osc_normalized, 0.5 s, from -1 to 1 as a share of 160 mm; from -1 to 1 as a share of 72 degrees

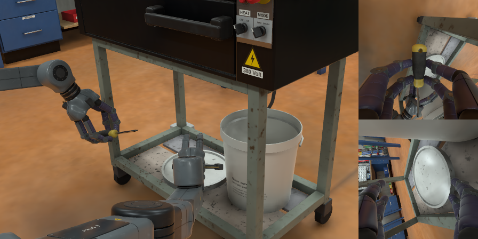R 853 293 206, 64 61 -47, -34 -33 -88, 151, tips 22 -87 176, 22 88 176, -22 87 176, -22 -87 176. L 673 513 307, 44 -19 -87, 88 30 38, 26, tips 22 24 175, 22 -21 174, -22 -18 175, -22 20 175. Camera 83 -572 931, 57 69 -44, 75 -66 -6

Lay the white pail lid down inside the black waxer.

[-0.105, -0.104, 0.190, -0.022, 0.024, -0.028, -1.00, 0.000, 0.000, 0.000, 0.000, 0.000, 0.000, 0.000, 0.000, 0.000, 0.000, 0.000, 0.000, 0.397, -0.233, -0.247, 0.084, 0.073, 0.017, 0.86, 0.000, 0.000, 0.000, 0.000, 0.000, 0.000, 0.000, 0.000, 0.000, 0.000, 0.000, 0.000]
